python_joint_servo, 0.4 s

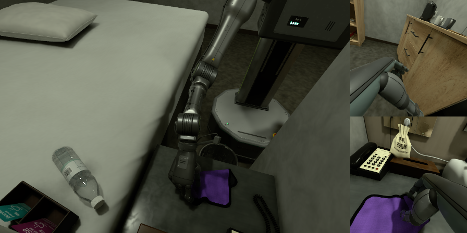R joints 30 19 68 29 -55 17, 791 -305 27, 10 36 -93, 98 -19 3, 26, tips 18 25 148, 18 86 149, 8 52 88, -12 49 77, -25 47 69. L joints -16 18 132 -22 -72 117, 471 459 117, 81 -7 -59, -1 -100 10, 114, tips 18 13 147, 25 -124 148, 5 -124 149, -15 -125 145, -33 -123 122. Torso joints 517. Camera 1041 -340 670, -66 -15 -74, -27 96 5
right.servo_j([0.532, 0.323, 1.182, 0.508, -0.962, 0.303])
right.gripper.move(0.026)
right.move_thumb(0.018, 0.025, 0.148)
right.move_index(0.018, 0.086, 0.149)
right.move_middle(0.008, 0.052, 0.088)
right.move_ring(-0.012, 0.049, 0.077)
right.move_little(-0.025, 0.047, 0.069)
left.servo_j([-0.288, 0.309, 2.301, -0.390, -1.261, 2.037])
left.gripper.move(0.114)
left.move_thumb(0.018, 0.013, 0.147)
left.move_index(0.025, -0.124, 0.148)
left.move_middle(0.005, -0.124, 0.149)
left.move_ring(-0.015, -0.125, 0.145)
left.move_little(-0.033, -0.123, 0.122)
torso.move(0.517)

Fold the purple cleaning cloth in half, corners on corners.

right.servo_j([0.524, 0.273, 1.316, 0.335, -1.068, 0.506])
right.gripper.move(0.024)
right.move_thumb(0.018, 0.026, 0.148)
right.move_index(0.018, 0.085, 0.149)
right.move_middle(0.008, 0.051, 0.089)
right.move_ring(-0.012, 0.048, 0.078)
right.move_little(-0.025, 0.046, 0.071)
